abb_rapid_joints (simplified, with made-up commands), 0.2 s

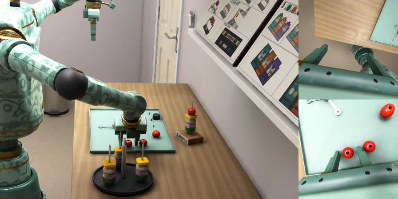R joints 87 51 -108 95 -88 56 -74, 473 -200 26, 0 46 -89, 100 3 1, 47. L joints 108 75 -75 124 163 -141 107, 348 342 302, 0 0 -100, 0 -100 0, 110. Torso joints 357. Base. Camera 312 -1795 771, 13 93 -34, 99 -12 5
T_ROB_R: MoveAbsJ [87.2,50.6,-108.4,94.5,-87.7,55.8,-74.2], v10, fine, tool0;
T_ROB_R: g_MoveTo 46.9;
T_ROB_L: MoveAbsJ [107.7,75.3,-75.2,123.8,162.9,-141.5,107.2], v10, fine, tool0;
T_ROB_L: g_MoveTo 110.0;
Set_torso [356.9];
Set_base [0.0,0.0,0.0];

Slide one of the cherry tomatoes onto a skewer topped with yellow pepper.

T_ROB_R: MoveAbsJ [87.3,50.7,-108.3,94.5,-87.6,55.9,-74.4], v10, fine, tool0;
T_ROB_R: g_MoveTo 23.9;
